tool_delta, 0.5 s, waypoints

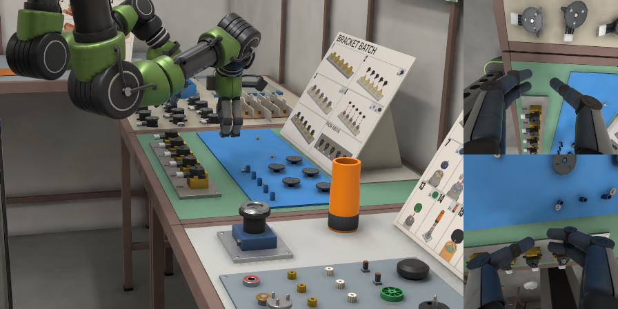R -5 433 1631, -1 100 -2, 22 -2 -97, 17, tips 0 -18 129, 12 17 131, -12 17 131. L -164 422 1933, 0 100 0, 98 0 21, 28, tips 0 23 145, 12 -22 147, -12 -22 147. Base. Camera 1311, 0 28 96, 100 -2 0

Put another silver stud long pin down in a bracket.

R613443535502502517501t500500500i500500500m500500500 L500500500500500500499t500499500i500499500m500500500 B500500500
